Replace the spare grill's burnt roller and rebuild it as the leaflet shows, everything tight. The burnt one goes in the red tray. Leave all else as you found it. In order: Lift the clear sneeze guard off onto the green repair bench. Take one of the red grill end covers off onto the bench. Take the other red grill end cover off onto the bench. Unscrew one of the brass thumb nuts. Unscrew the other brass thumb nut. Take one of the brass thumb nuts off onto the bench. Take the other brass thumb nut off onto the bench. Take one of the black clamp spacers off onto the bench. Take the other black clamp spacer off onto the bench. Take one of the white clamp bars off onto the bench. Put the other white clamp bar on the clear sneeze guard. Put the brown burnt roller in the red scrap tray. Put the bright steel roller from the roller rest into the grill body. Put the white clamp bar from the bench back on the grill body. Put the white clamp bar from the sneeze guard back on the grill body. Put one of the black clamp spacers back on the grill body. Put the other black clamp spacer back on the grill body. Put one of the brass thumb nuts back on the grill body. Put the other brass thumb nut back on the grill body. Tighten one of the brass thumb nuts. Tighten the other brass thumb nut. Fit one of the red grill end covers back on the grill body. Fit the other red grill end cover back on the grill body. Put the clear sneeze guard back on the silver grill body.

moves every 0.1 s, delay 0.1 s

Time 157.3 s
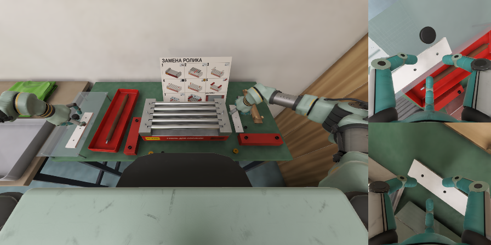C558 R587657373501594534499534406056t500464637i531518638m469518637e622574297 L363639344501594534503466594056t500537638i531482638m469482638e359557257 E500557

R501518500 L501517500
R500514499 L501513499e502502509
R500509499 L501508499
R501505498
Rt500506496m504498495 L501501498t500495496i501499500
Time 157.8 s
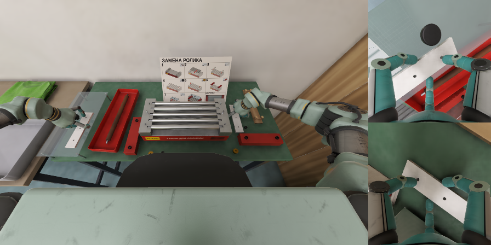C558 R587663373501594535499535406056t500464637i532518637m469517637e620578297 L363645344501594534503466594056t500537638i531483638m469482638e360559260 E500557

R501502498t500507495 L501501498t500495494
R500502498m500501500 L500502498t500496495
R500502497t500501498i500501501 L500502497
L500502496
R500502496 Lt500499500
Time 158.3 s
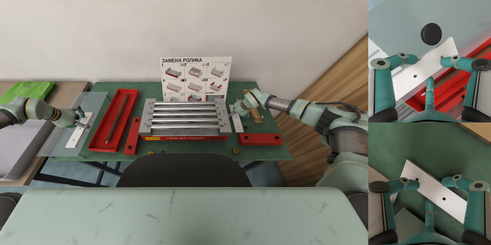C558 R587663373501594535499535406051t500470632i531516637m469517636e620578298 L363645344501594534503466594053t500532632i532483637m469483637e360559260 E500557

R500502496t500501500 L500502496t500501503i496500499m503500499
R501502496t500502500 L500502495t500496502i489504496m511504496
R501503496 Lt500490498i481509491m519509491
R501503495 L501501496t500486494i477511488m523511488
Lt500490495i478509489m522509489
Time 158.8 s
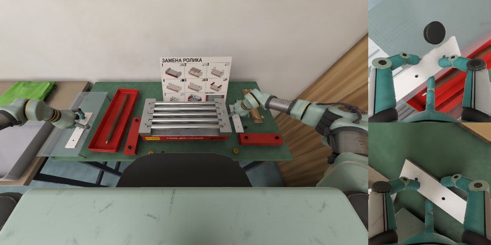C558 R588664372501594535499535406049t500471632i531515636m469516636e621578297 L363646343501594534503466594043t500525633i529488635m471488635e360558259 E500557

L501499498t500496498i478506490m522506490
R501503496t500497501i497502499m503500499 L501498498t500500501
Rt500502499i489498496m510496496 Lt500501502
Rt500508497i482493492m518492492
Rt500513494i477490489m522490488
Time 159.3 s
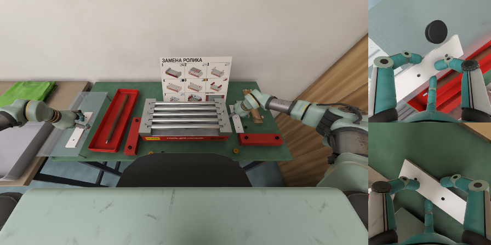C558 R588664371501594535499535406046t500471632i530513635m471514634e621578297 L363646342501594534503466594037t500519631i529492635m471492635e360558259 E500557

Rt500510496m522491489
Rt500505498i478494490 Lt500499499
Rt500500501m522495490
hold
hold
Lt500500501
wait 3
Lt500500499
hold
hold
R501499499495501500500 L501498499493500500500
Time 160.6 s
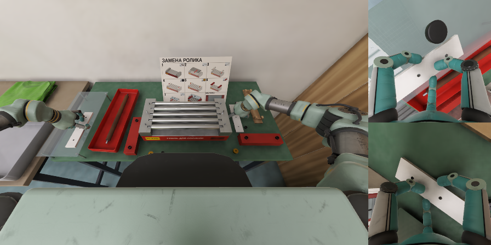C558 R588665371501594534499534406037t500482629i529507634m471508634e621579296 L363646342501594534503466594037t500518630i529492635m471492635e360558259 E500557

R501499499488501500500 L501499499484500500500
R500498500484500501500 L501496501481501500500
R500497501483500501500 L501492501484500500500
R499494500487500501500 L501482500491500500500
R500489498 L501473498t500500501
